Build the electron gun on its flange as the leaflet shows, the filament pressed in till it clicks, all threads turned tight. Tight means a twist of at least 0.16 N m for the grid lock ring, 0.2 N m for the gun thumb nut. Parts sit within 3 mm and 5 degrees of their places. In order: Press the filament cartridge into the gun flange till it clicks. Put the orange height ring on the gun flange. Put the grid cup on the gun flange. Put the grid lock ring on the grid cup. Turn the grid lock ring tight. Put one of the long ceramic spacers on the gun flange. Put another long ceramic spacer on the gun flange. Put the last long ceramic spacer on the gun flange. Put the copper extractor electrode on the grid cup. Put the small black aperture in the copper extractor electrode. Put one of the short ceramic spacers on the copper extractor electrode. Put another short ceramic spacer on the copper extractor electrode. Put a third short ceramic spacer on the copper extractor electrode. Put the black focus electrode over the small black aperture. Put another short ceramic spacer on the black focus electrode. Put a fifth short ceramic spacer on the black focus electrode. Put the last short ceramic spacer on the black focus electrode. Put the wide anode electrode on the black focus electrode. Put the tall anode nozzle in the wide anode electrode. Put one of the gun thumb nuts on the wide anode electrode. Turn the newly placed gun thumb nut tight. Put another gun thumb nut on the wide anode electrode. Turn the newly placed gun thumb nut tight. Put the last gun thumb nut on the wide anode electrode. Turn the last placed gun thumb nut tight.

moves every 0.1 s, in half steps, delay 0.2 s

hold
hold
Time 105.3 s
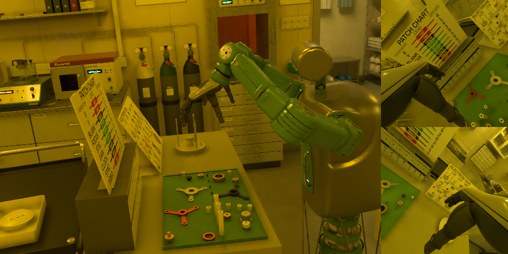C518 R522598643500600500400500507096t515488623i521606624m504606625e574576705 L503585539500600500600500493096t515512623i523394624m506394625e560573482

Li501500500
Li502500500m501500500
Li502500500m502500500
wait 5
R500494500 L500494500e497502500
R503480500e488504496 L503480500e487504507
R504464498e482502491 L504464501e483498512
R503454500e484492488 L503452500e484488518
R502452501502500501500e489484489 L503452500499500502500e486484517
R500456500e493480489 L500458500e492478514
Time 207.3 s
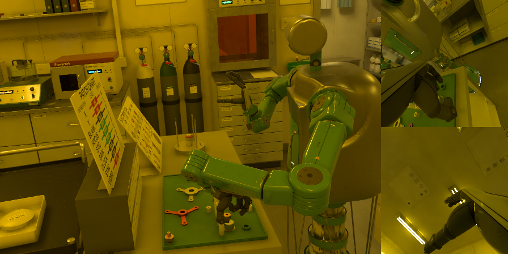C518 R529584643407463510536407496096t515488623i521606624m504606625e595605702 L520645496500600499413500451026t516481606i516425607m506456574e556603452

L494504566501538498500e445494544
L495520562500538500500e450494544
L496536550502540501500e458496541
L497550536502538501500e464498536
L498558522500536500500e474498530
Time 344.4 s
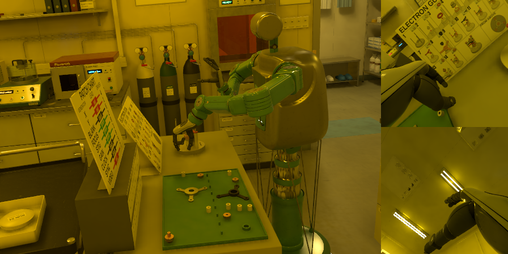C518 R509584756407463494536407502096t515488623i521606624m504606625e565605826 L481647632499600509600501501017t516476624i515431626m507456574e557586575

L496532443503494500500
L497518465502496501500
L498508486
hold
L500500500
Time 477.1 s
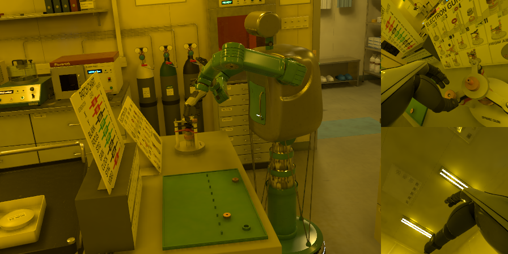C518 R500584765409463478536407509096t515488623i521606624m504606625e543605843 L494628682500600500566500575041t516484625i524428625m507428625e539552640

L489500479t500496500
L481500482t501495500
L476500491t503494500
L473500502t504494499
L474500513t506494499
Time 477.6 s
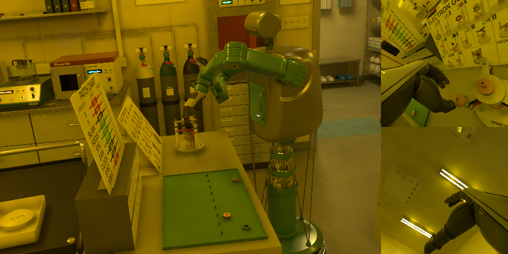C518 R500584765409463478536407508096t515488623i521606624m504606625e543605843 L492628676500600500566500575039t511482625i524428625m507428625e541552637

L479500524t508496500
L489500530t508500501
L502502532t507504501
L513502528t504506501
L521502522t502508501
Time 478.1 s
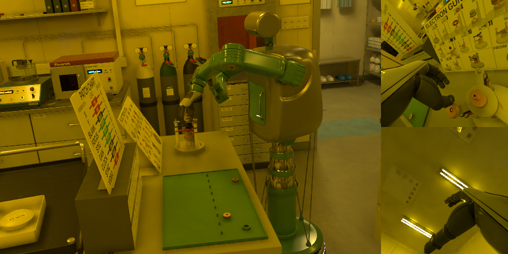C518 R500584765409463478536407508096t515488623i521606624m504606625e543605843 L487628681500600500566500575028t518471623i524428625m507428625e538553641

L526502513t499509501
L529502502t496509501
L522500495t494506501
Lt494503501
Lt496500500
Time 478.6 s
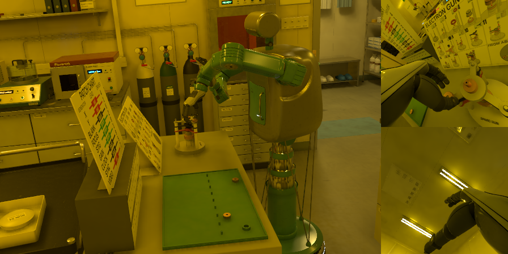C518 R500584765409463478536407509096t515488623i521606624m504606625e543605843 L493628683500600500566500575039t518482625i524428625m507428625e539552641

L500500500t498497500
Lt500496499
L502500494t500496499
L507502485t500496499e507492488
L506500477
L498500473t499494500
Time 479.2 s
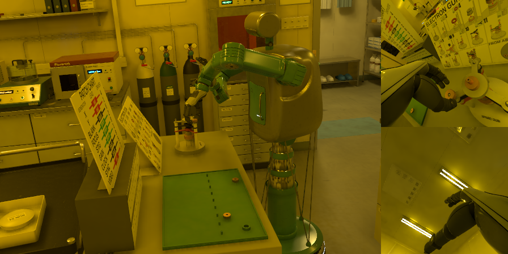C518 R500584765409463478536407509096t515488623i521606624m504606625e543605843 L494628682500600500566500575039t516481625i524428625m507428625e539551640

L489500476
L479500481t500492499
L473500489t502492499
L472500501t504492499
L474500513
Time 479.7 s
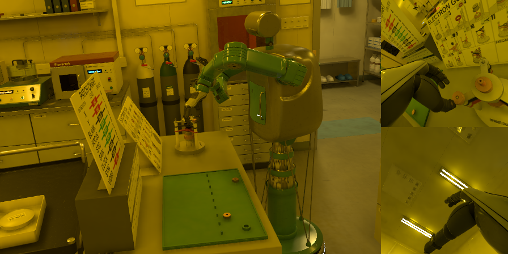C518 R500584765409463478536407508096t515488623i521606624m504606625e543605843 L492628677501600500566500575037t511479624i524428625m507428625e540552637

L481500524t506498500
L491502528t506502501
L501502528t505505501
L512502527t503508501
L520502520t501509501
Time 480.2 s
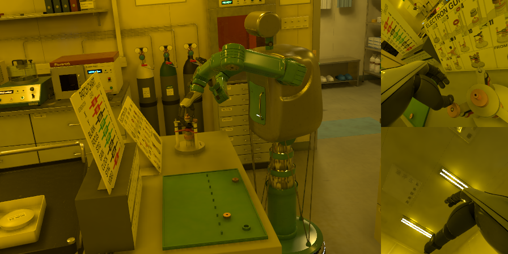C518 R500584765409463478536407508096t515488623i521606624m504606625e543605843 L487628680500600500566500575027t516470623i524428625m507428625e538553641

L526502513t498511502e502492504
L529502502t496510502e505490497
L526502490t494508501e508490486
L519500479t494504500
L509500476t496501500
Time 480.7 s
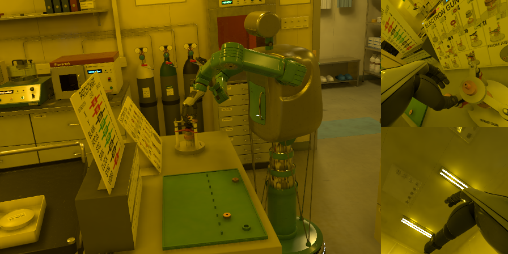C518 R500584765409463478536407509096t515488623i521606624m504606625e543605843 L493628683500600500566500575038t519481625i524428625m507428625e539551641

L499500476t497498500
L489500479t498497499
L481500482t500495499
L476500491t501495499
L473500502t503494500
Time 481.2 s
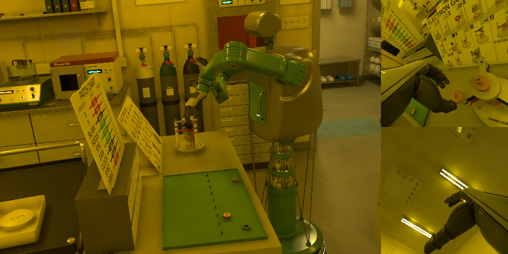C518 R500584765409463478536407508096t515488623i521606624m504606625e543605843 L493628677500600500566500575041t512483625i524428625m507428625e541551637

L474500513t506493500
L480500522t508495500
L489500530t510499501
L501502534t509503501
L512502530t506506501
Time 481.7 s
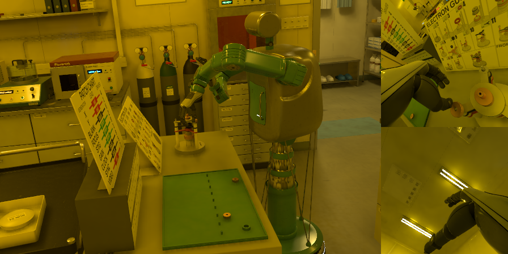C518 R500584765409463478536407508096t515488623i521606624m504606625e543605843 L487628679500600500566500575029t514472623i524428625m507428625e539553640

L521502522t503508501
L525500510t499508501e503490502
L528500499t497506501e507488495
L522502497t495504501e505492494
L516500502t495501500
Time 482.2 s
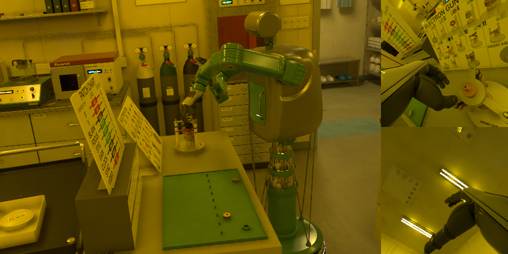C518 R500584765409463478536407509096t515488623i521606624m504606625e543605843 L491628684500600500566500575036t521479624i524428625m507428625e538552642

L511500509t496499500
L507498511t498498500
L504498508t499498500
Lt500498500
hold
